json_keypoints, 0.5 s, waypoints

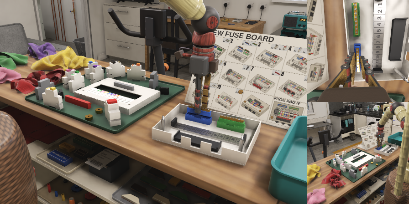R 699 -227 61, 1 0 -100, -93 -37 -1, 13. Base. Camera 25 -811 480, 58 70 -42, 77 -63 0
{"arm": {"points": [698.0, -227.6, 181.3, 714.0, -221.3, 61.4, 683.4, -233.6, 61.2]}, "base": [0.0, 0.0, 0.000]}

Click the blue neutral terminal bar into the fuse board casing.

{"arm": {"points": [698.3, -227.6, 172.4, 711.5, -222.5, 52.5, 686.3, -232.6, 52.4]}, "base": [0.0, 0.2, 0.000]}
